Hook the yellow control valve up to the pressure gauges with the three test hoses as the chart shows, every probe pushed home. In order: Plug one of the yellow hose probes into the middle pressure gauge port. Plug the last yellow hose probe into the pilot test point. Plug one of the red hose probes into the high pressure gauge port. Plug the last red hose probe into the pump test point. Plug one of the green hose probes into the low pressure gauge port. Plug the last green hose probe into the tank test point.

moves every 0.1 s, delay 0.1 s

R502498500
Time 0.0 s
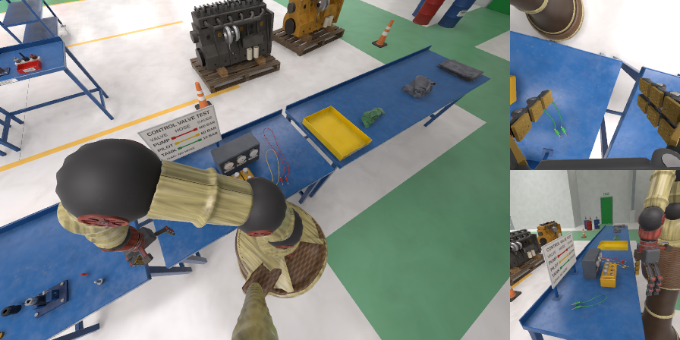C560 R395705272500600500432500427132e458552275

B499498500
B497492500
B493483500
B490474500
B487465500
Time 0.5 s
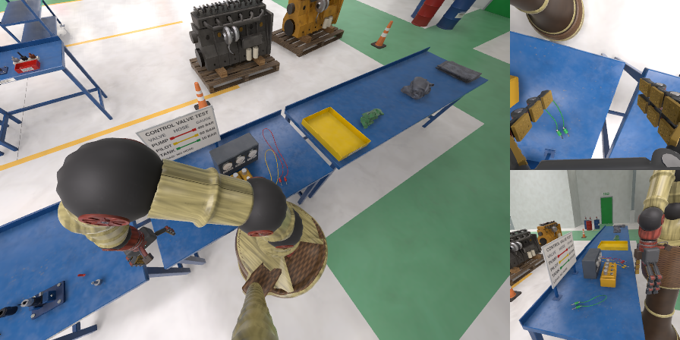C560 R397706272500600500432500427132e459551275

B484458500
B481452500
B479447499
B477443499
B476440500
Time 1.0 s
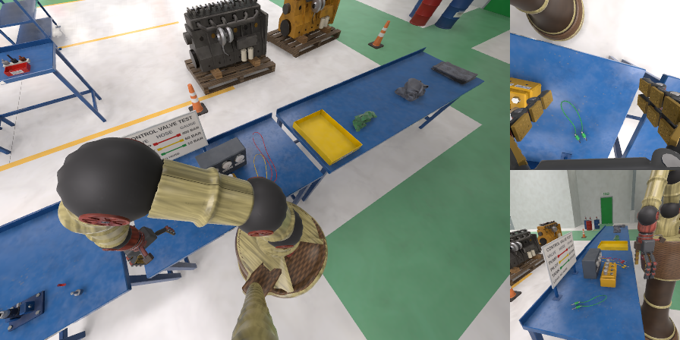C560 R395705272500600500432500427132e459551275

B476438500
B476439500
B477441499
B478443499
B480447500
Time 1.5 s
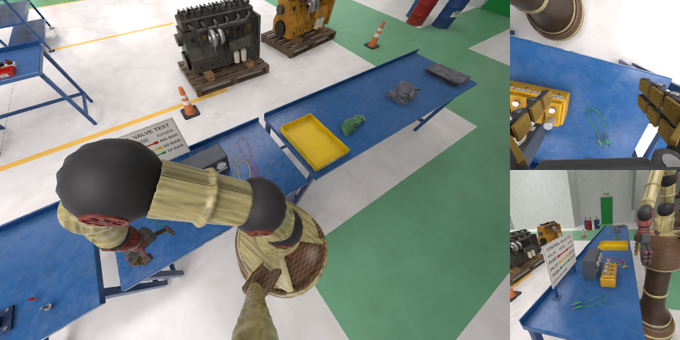C560 R394705271499600500432500427132e454552273

B482453500
B484460500
B487467500
B490475500
B494484500
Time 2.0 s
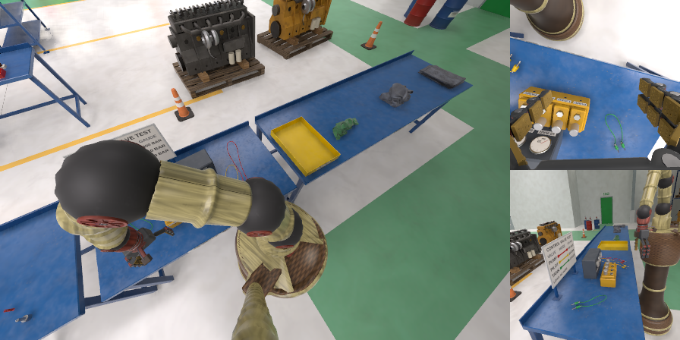C560 R394705271499600500432500427132e455552273

hold
hold
hold
hold
hold
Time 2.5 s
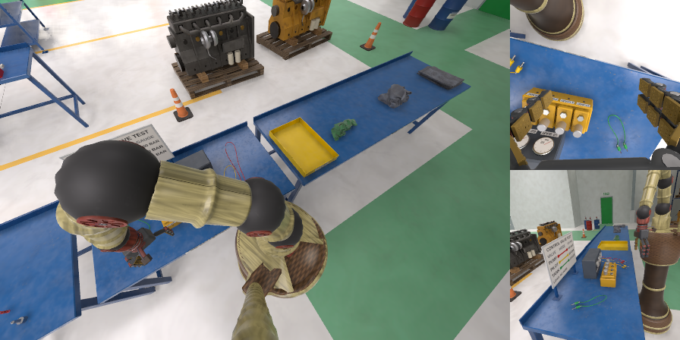C560 R395706272500600500432500427132e458552275

hold
hold
hold
hold
hold
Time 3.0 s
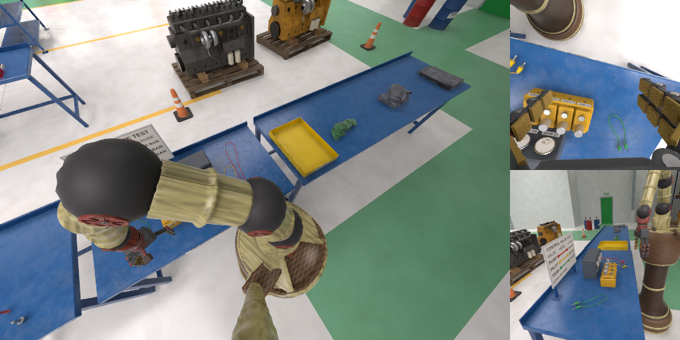C560 R395705272500600500432500427132e458551275

hold
R503494503500500500460
R504490508500501501460
R507486519501502502460
R510484531501502502500
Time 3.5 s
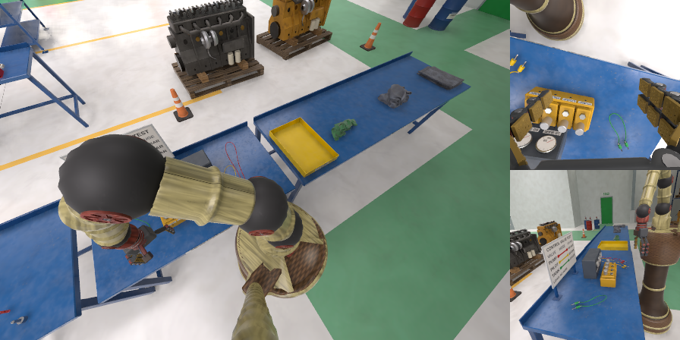C560 R396702275498600500431499428132e461549277

R513482542501503503500
R514482549502504504460
R515482552503504504460
R515481552503504503460
R514481552503504503460
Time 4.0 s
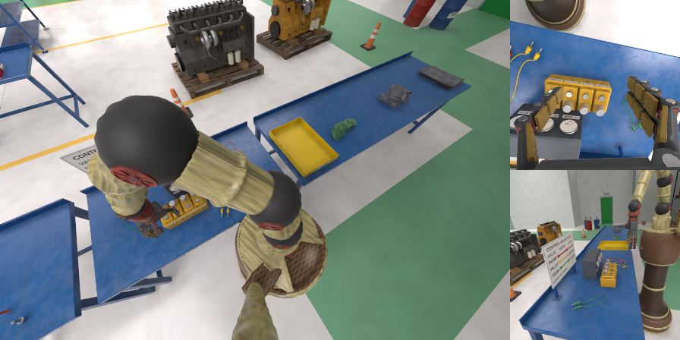C560 R402694299492600503427496432095e472543286

R514482552503504503460
R514482553504504503460
R514482553504505503460
R515482553503505503463
R515482553503504503500
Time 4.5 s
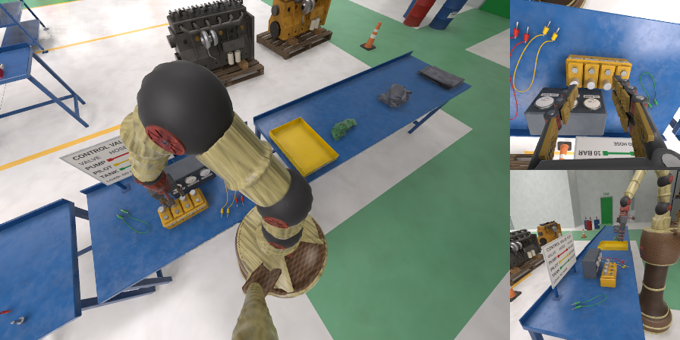C560 R408686323487599507422495437054e481539292

R515481554504504503500
R515482553504504503500
R515482553504505503500
R514482553504505503500
R513482551503504503500
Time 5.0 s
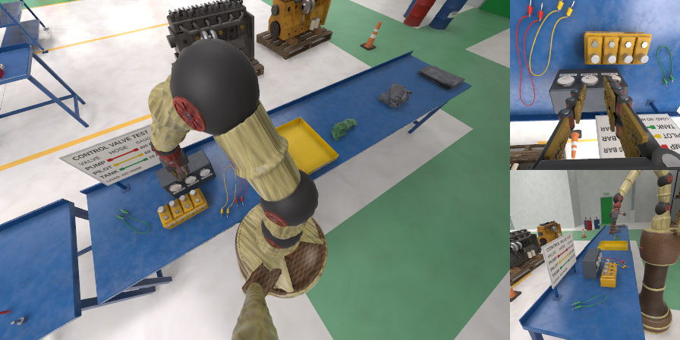C560 R415678350482598513418493443030e489537298

R513484547503504503500
R512487540503503502500
R509489532503503502500
R506492521
R505496513
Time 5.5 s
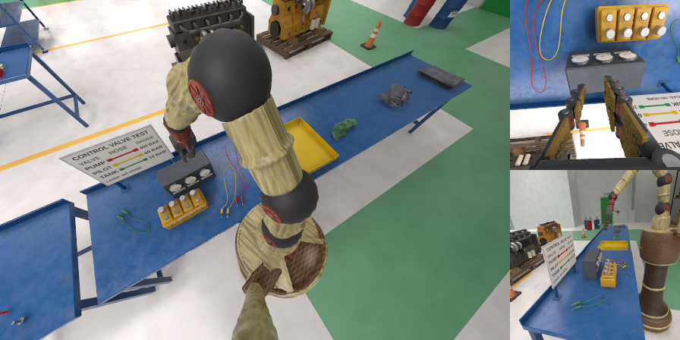C560 R421671370478596518416491447030e493536303

R503498506501501500500
hold
hold
hold
hold
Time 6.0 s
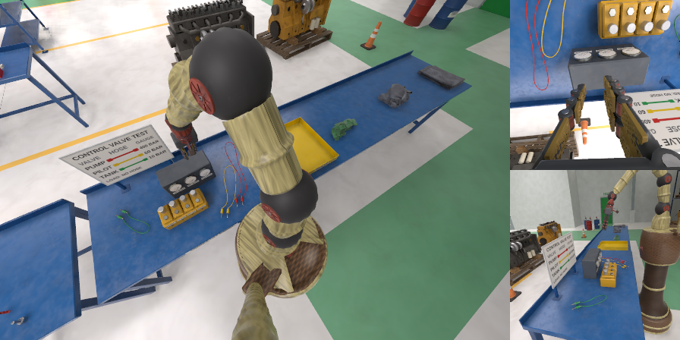C560 R421671373479596519415491448030e494536304

hold
R502498500
R503497500
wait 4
R502500500
R502503500e497505503
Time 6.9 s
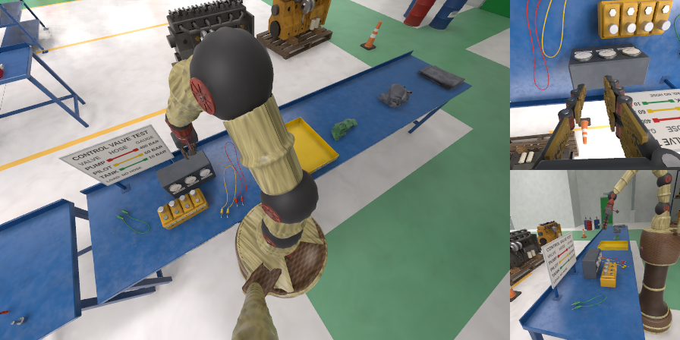C560 R422671373479596519415491448030e494536304

R502508499e497510503
R502512499e497515503
R502516500e496518503
R502520500e495520504
R502521500e495521505
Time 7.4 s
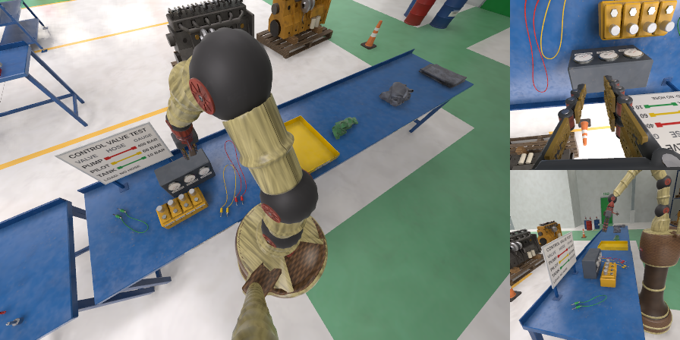C560 R422672373479596519415491448030e493537305

R501519500e496520504
R501516500e497519502
R502516500e497519502
R502516500e497519502
R502516500e497519503
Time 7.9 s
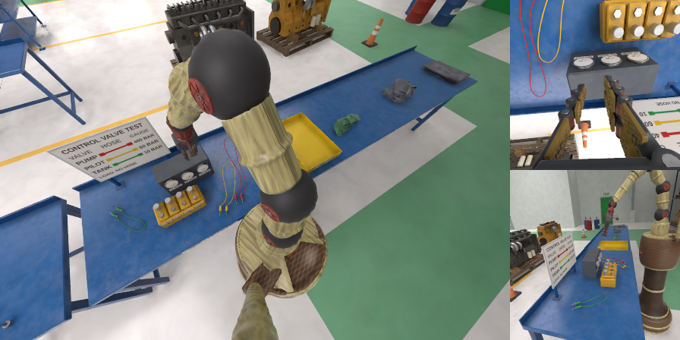C560 R422673373479596519415491448030e493537305

R501516500e497519503
R501515500e498519502
R502516500e498519502
R502516500e497519503
R502516499e497518503
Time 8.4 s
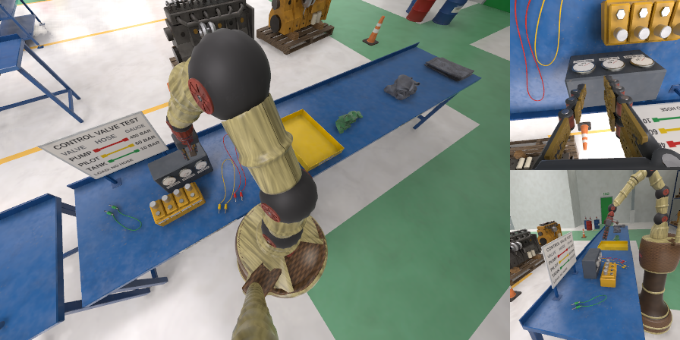C560 R422673373479596519415491448030e493537305

R501515500e497518503
R501515500e497518502
R502515500e498518502
R502516500e497519503
R502516500e497519503
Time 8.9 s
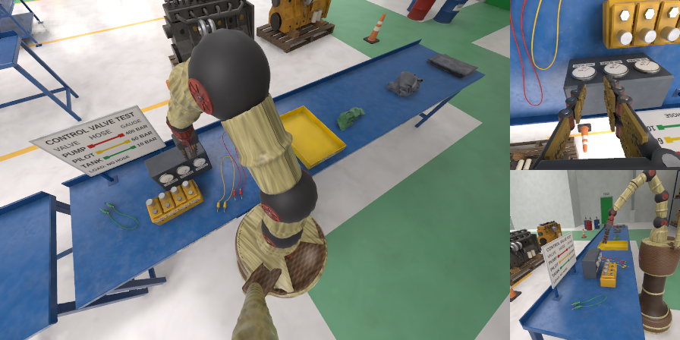C560 R422673373479596519415491448030e493536305

R501515500e497519502
R501515500e498519502
R502516500e497519502
R502516500e497519503
R502515500e497518502
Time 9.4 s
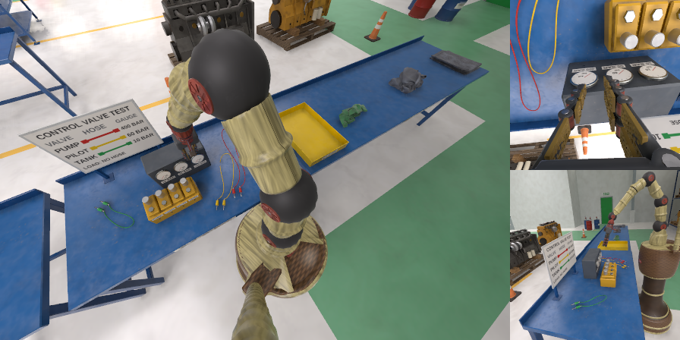C560 R422673373479596519415491448030e493536305

R501514500e498518502
R501516499e497518502
R501516499e497518502
R502516500e497518503
R502514500e498518502
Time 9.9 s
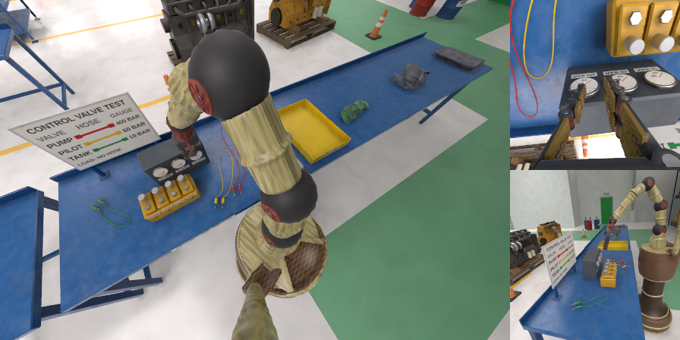C560 R421673373479596519415491448030e493536305

R502515500e497518502
R501514500e498518502
R501516500e497519503
R501516500e497519502
R502516500e497519503
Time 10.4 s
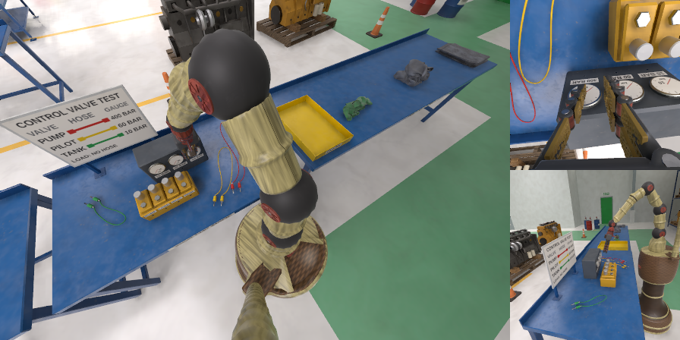C560 R421673373479596519415491448030e493536305

R502515500e497518502
R502515500e497518502
R501515500e497518502
R501515500e497518502
R501515500e497518502
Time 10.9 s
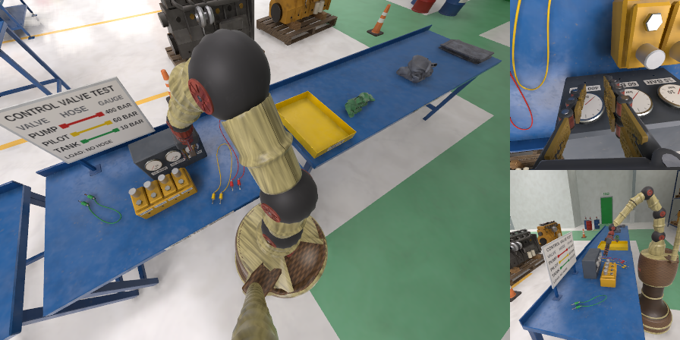C560 R421673373479596519415491448030e493536305

R501514500e498517502
R501511500e499516501
R502506500e500513499
R502502499e500508500
hold
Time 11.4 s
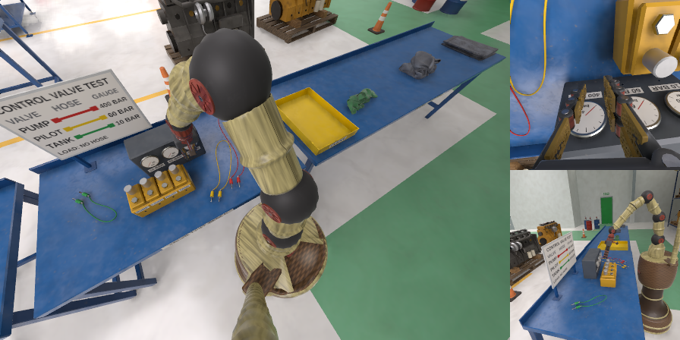C560 R422671373479596519415491448030e494536305

hold
hold
hold
R500502501500500501470
R499506502
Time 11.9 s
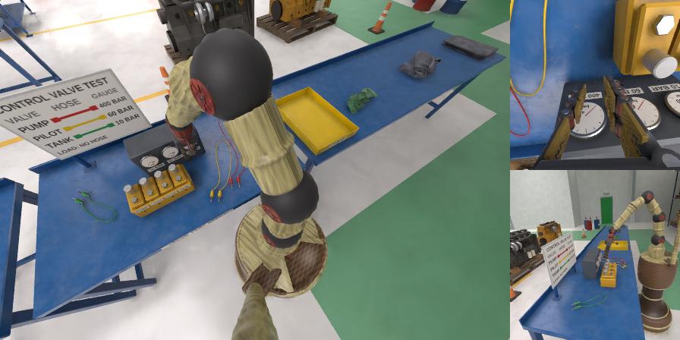C560 R421671373478596519415491448030e493537305

R496512503499500501500
R493516504499500502500
R491520504499500503500
R490520504499499504500
R489520503498499503500
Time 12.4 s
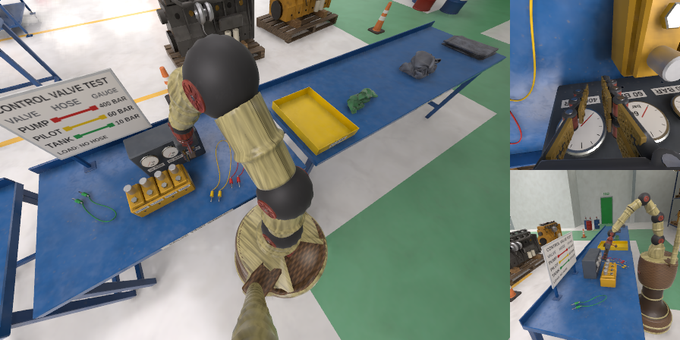C560 R417681375475595517416487448014e488541311

R488519503499500503500
R488519501499500503500
R490518500
R493513500499500502500
R495507500
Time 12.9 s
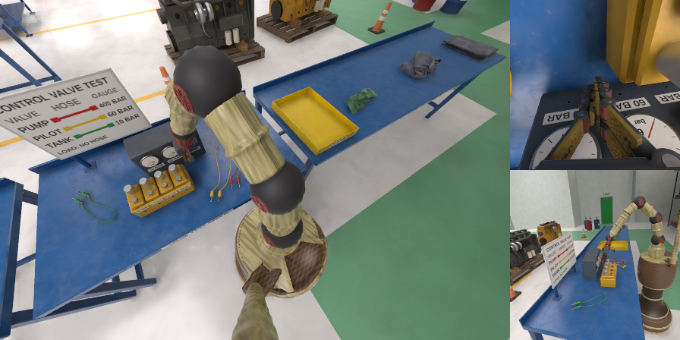C560 R412690376472595515416483448000e482546316

R498503501
R499500503
R497499507
R494498509
R492498511
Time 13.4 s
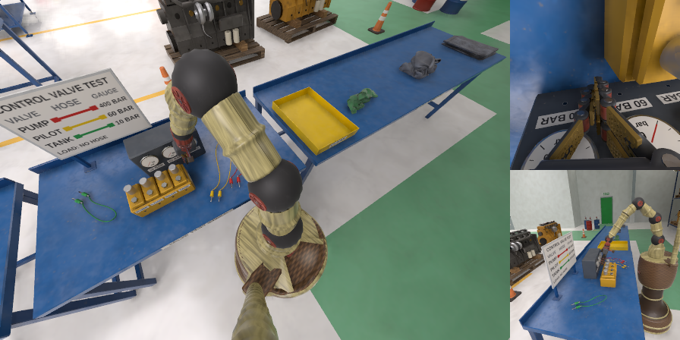C560 R409692377471595514416482448000e479549319

R488498515
R484498519
R481499523
R478499526
R475498527
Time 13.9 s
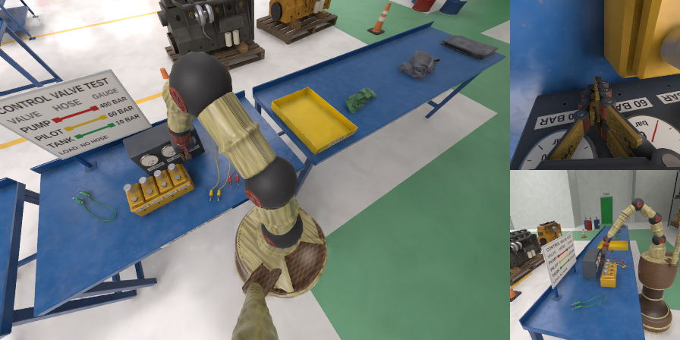C560 R406692381473596512416483448000e475551324

R473498528
R471497528
R499501502500500500514
R501500500500500500505
hold
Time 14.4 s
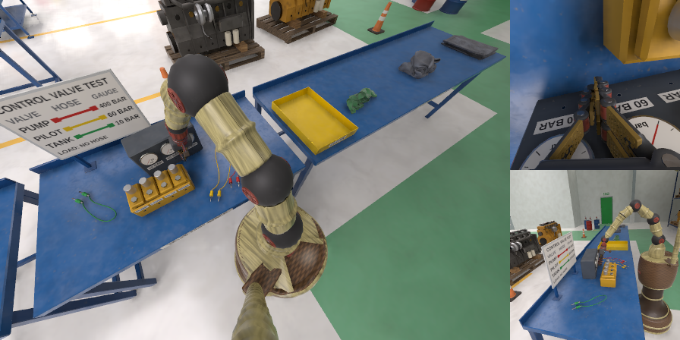C560 R405693382475596510416484448000e475553324

hold
hold
hold
hold
R502494497
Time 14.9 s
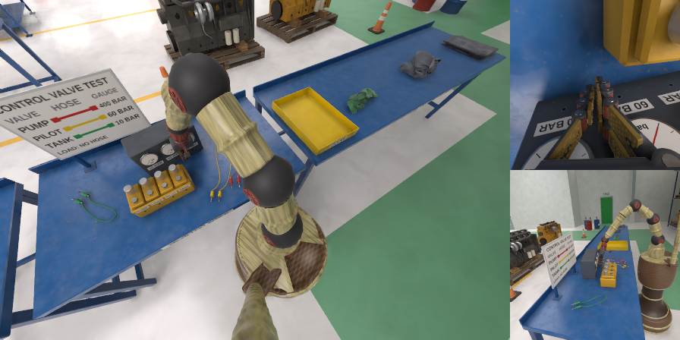C560 R406693381475596510416483448000e476552322

R504488494501499499500
R505477489502499498500
R505469485503498497500
R500462483504498497500
R494462482504498496500
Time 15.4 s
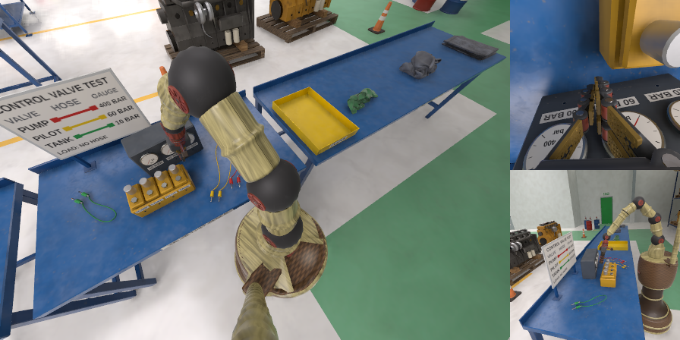C560 R407681376477596514417488446000e481545314

R486466480504498496500
R480472479503498497500
R474479477502498497500
R470484476502498498500
R467490475502498498500
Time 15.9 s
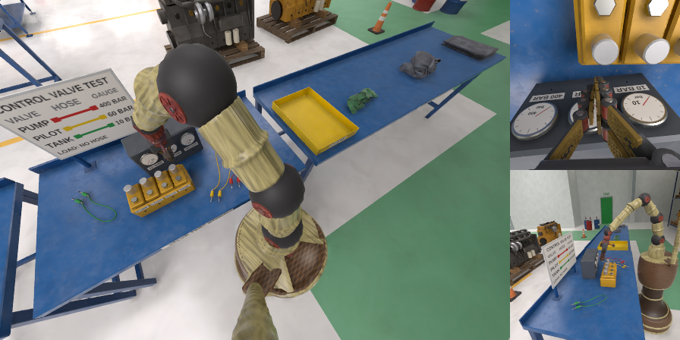C560 R397669366482597518418496443000e481541306

R466493476502499499500
R465497477501499499500
R466500479501499500500
R471506484
R477512490
